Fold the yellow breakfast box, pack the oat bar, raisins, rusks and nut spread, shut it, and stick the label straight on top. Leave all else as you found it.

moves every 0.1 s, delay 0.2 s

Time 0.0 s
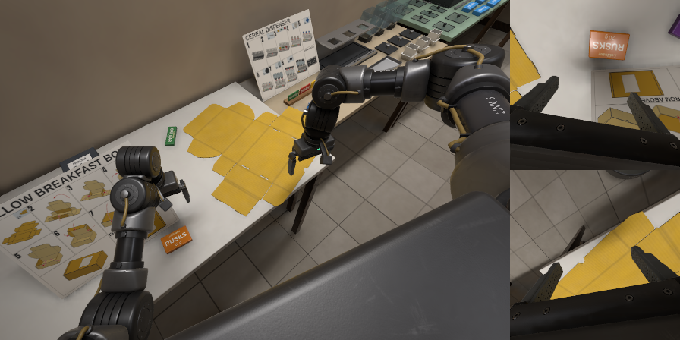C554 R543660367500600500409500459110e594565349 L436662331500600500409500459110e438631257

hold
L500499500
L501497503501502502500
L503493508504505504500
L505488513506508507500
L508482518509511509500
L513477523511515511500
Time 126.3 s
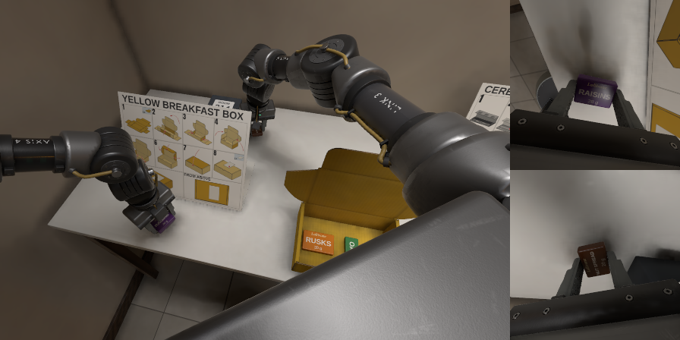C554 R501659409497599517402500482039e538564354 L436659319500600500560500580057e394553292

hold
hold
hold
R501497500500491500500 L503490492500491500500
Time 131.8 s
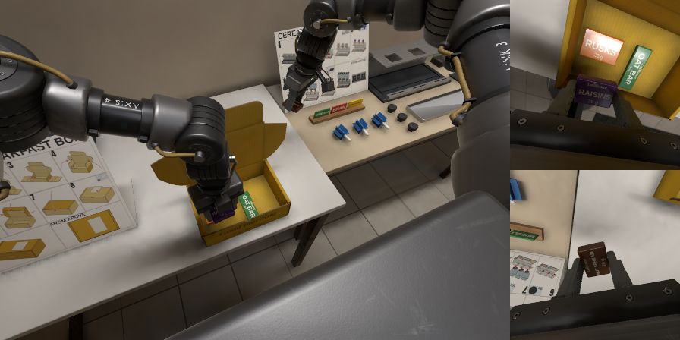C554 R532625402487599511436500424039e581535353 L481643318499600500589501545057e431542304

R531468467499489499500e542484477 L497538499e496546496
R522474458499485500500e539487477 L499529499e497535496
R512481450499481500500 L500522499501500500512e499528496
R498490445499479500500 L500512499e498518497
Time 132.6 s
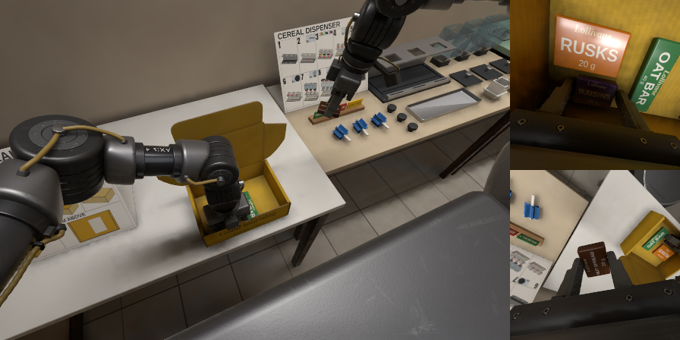C554 R548606372485599506469501405039e610525338 L483667318500600500592500539069e432568302

R469515451499478500500e478498513 L500482500
R467518455499479500500e470499517 L500470500
R464522458499479500500e463503521 L500461499
R462528466499480501500e457509523 L498452500500498500500
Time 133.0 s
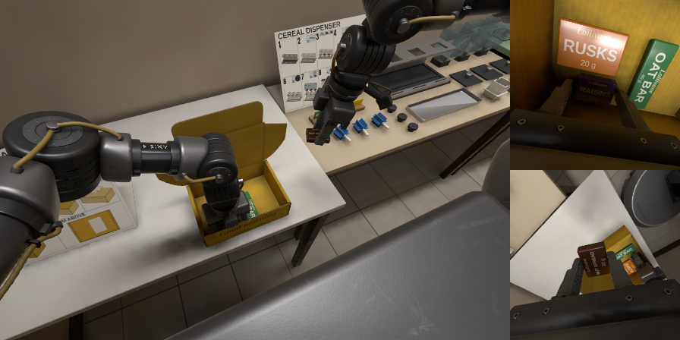C554 R537610352484599501498501400039e606525341 L483664319500600500592500539069e431566302

R462534475499482501500 L494450499499495500497e490461502
R463540488499485501500 L479459496499482500500e479458498
R465544498499488501500 L463474491499469500500e465468494
R468548503500491501500 L451485488500459500497
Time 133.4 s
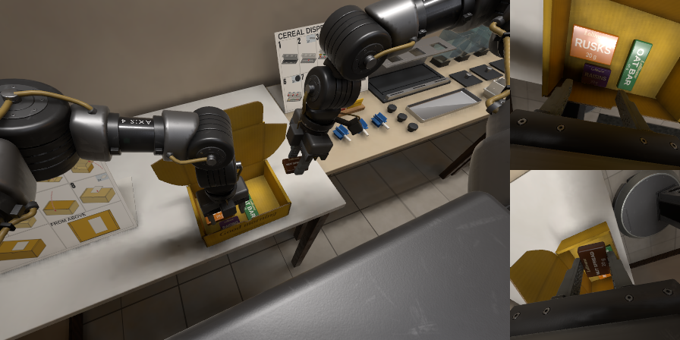C554 R523621338484599496525500403039e589528350 L482646318500600500591500542069e428553304

R474550504500493501500 L447491487500455500500e448490486
R484555503 L445494486499453500497e449489483
R494556502 L446494487499453500500e449490480
R500551501 L449494487499455500500e452495478
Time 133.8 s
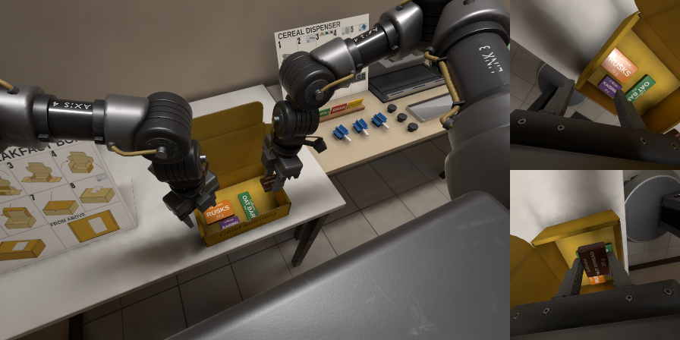C554 R511639337484599493538500408039e574541356 L465638314500600501559499581063e412543300

R502544500501500500500 L453495488500458500500
R500533501 L461495490500466500500
R500524500501500500512 L471497492500475500500
R500513500 L485498496499486500500
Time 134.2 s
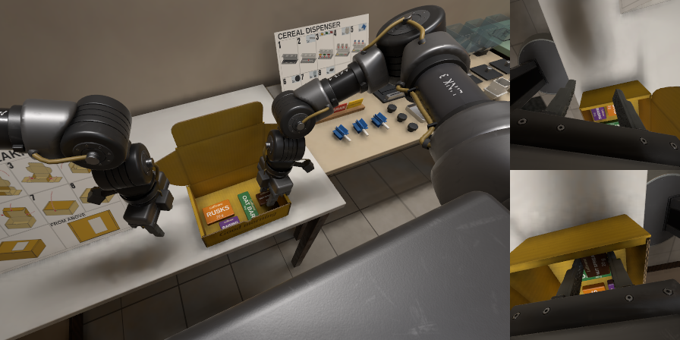C554 R509660338484598493540500408039e569557356 L444636309500600500500500600060e392541291

R501505500 L495499499
hold
hold
hold
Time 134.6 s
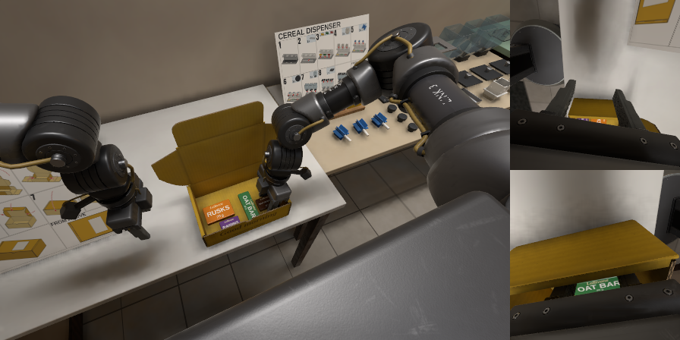C554 R509667338484599493540500408051e568562356 L436635307501600500476500597060e385541286

R500498500
R500492500
R500484500
R500474500
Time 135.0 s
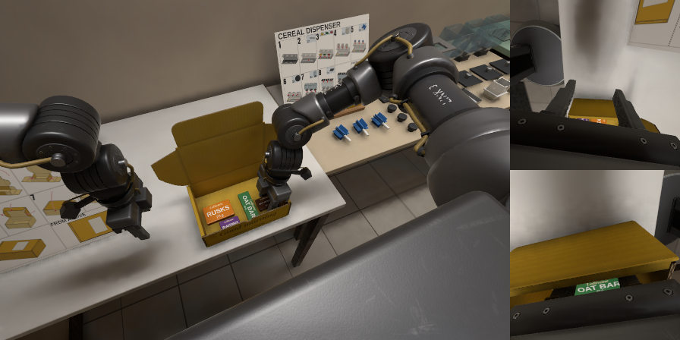C554 R509666338484599494540500408051e568562356 L436635307501600500477500597060e385541286

R500466500e504472502
R500458500
R500455499
R500460499
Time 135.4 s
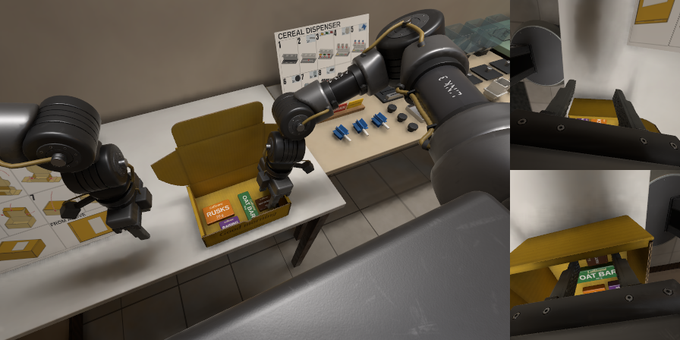C554 R509657338484598494540501408051e570555356 L436635307500600500477500597060e385541286

R500469500
R500483500
R500493500
hold
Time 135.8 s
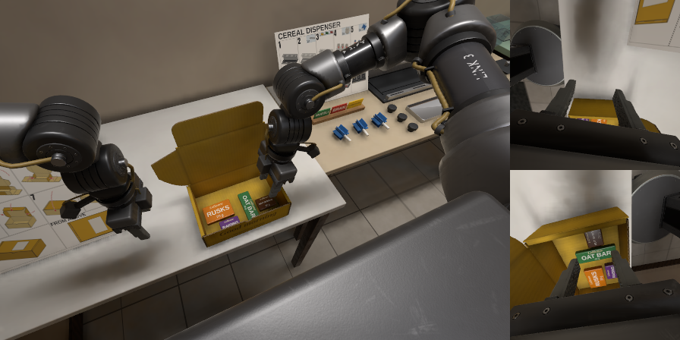C554 R509641338484598494540501408051e572543356 L436635307500600500477500597060e385541286

hold
hold
R499501491501500498483 L505489504503499493476
R497501481502500495500 L511478509506497484500
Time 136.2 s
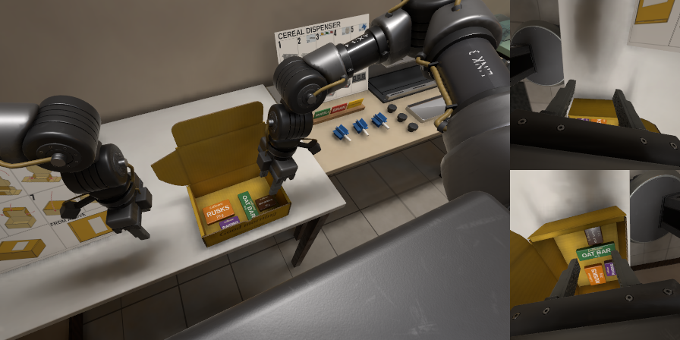C554 R509639338484599494540500408051e572542356 L436635307500600500477500597060e385541286

R495501470503500492500 L516464515508495474500
R493501465504500490500e445493501 L519456518510494467500e453505456
R494501467504500491500e445494499 L520449521512493464500
R496501475503500493500e455496497 L521447523512493462500
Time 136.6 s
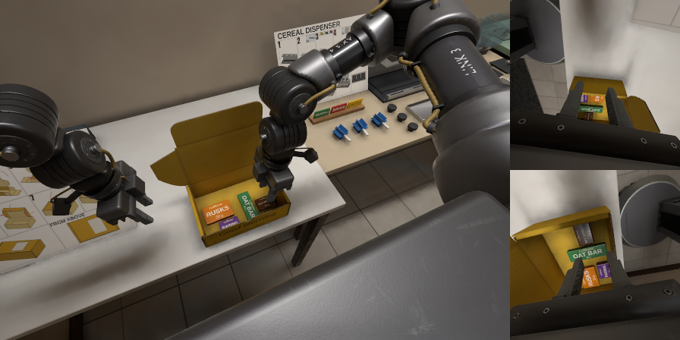C554 R508640329491600497540500408034e563541357 L441624311525597508472499596036e375541278

R499501486501500496500e474499497 L519452528513494461500
L514460534514495460500
L506474540514497460500
R500500500 L498485543514498462500
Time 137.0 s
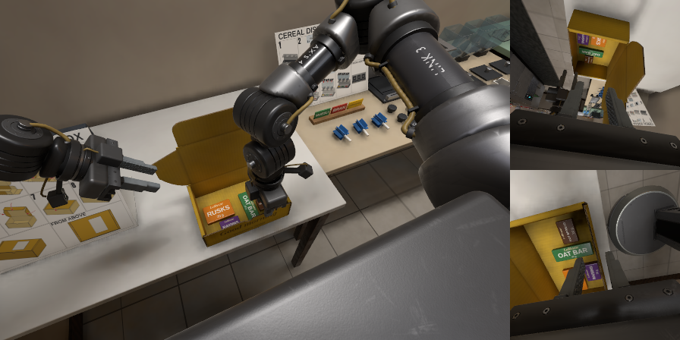C554 R507640321500600500539500408034e546540356 L449605322567569527463499593036e360548260

L494494538513499469500
L494499529511499476500
L497500517506499486500
hold
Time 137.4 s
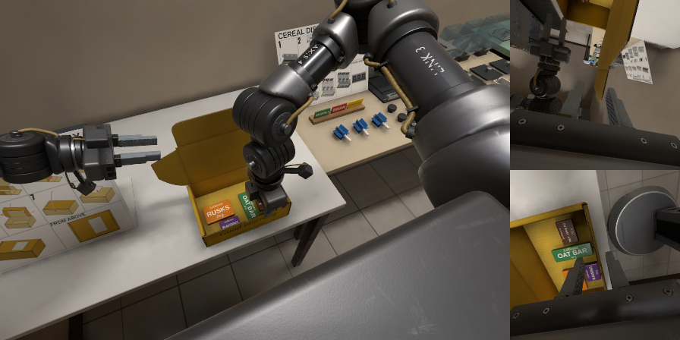C554 R507640321500600500539500408034e546539356 L448599336589527538461500592036e358569252

hold
hold
hold
R500514500500500500494 L511500505501500500494e504499507
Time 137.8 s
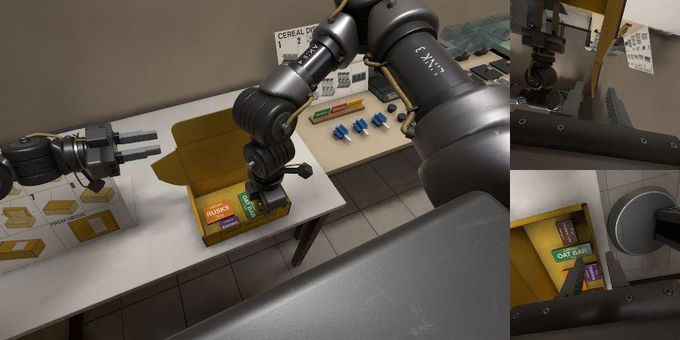C554 R507640321500600500540500408034e545540356 L448599339590518539460500592036e359575252

R500529500 L522500509
R501540500 L528500511500500500500
R501543501 L526501511
R500539500 L517500507
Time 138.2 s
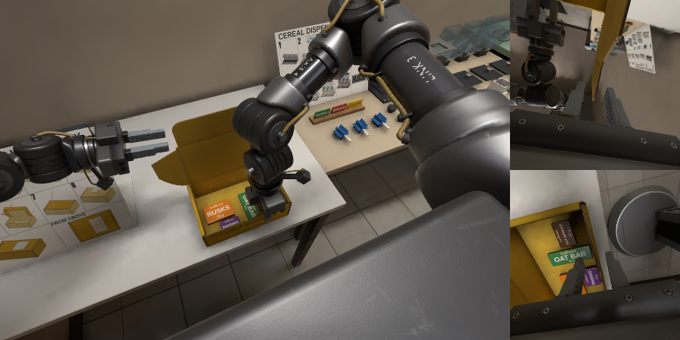C554 R507648321500600500540500408034e545545356 L453599342590517539460500592030e361575256

R500530499 L506500502500500500470
R500516499501500500470e497513498
Re496501499 L499500499
hold
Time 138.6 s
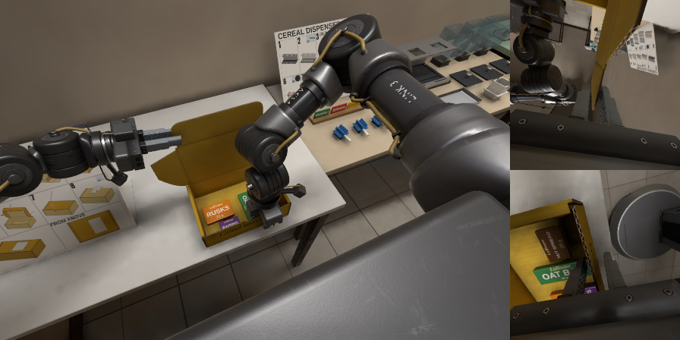C554 R507662320500600500540500408021e544559356 L458599344590517539460500592009e365577260

R500500500
hold
hold
hold
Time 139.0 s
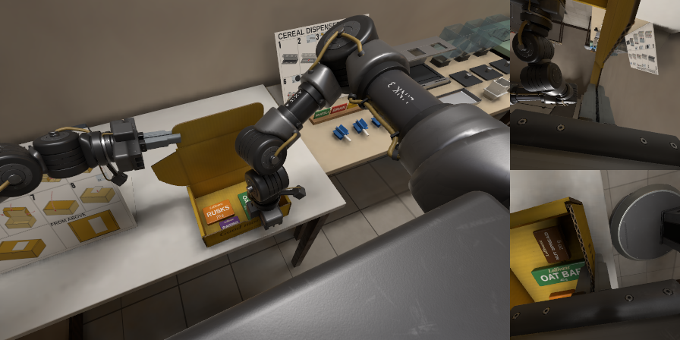C554 R507663321500600500540500408003e544559355 L458599344590517539460500592002e365577260

L501500499501500500500
L501500497508500503500
L502501495517500507500
L504502492526500511500
L505504490533500514500e494500491
L505506489537500516500
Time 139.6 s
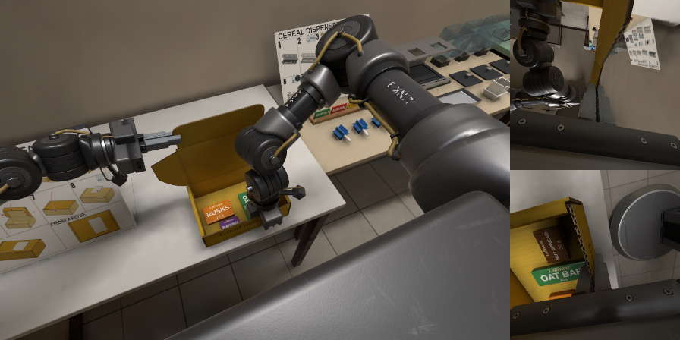C554 R507663321500600500540500408003e543559355 L459599343590517541461488591002e364577259

L504508491539500517500
L503510492540500517500
L503511492540500517500
L503513493539500517500
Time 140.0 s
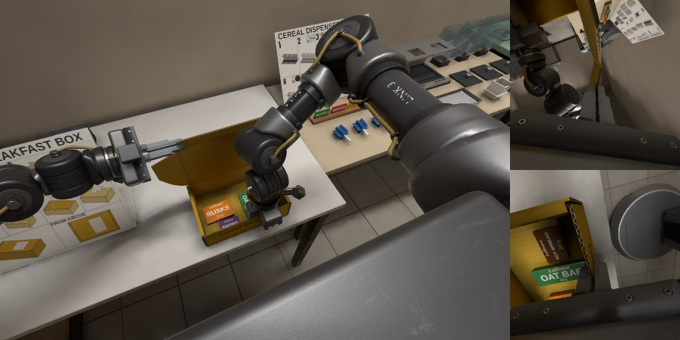C554 R507662321500600500539500408003e543559356 L461601339586514548468441574002e362578256

L502514495539500517500e503513495
L501514497538500517500e504511498
L500514499538500517500
L500515501539500517500
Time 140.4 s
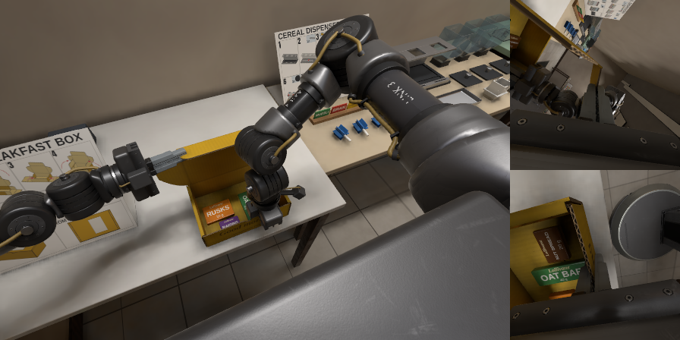C554 R507663321500600501539500408003e544559356 L462605336584505554486406531002e363585252

L499515502538500517500
L499514504538500517500
L498514505538500517500e509507508
L497512507538499517500e510504512
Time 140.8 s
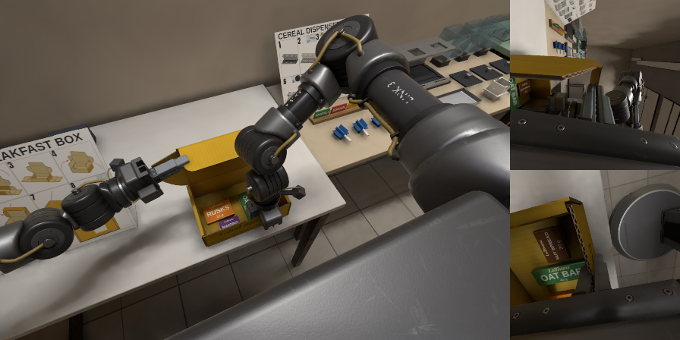C554 R507662321500600501539501408003e543559355 L462610336584495554508403479002e365590252

L497511508537499516500
L497509508532499514500
L497506507524499511500
L498504504513500506500
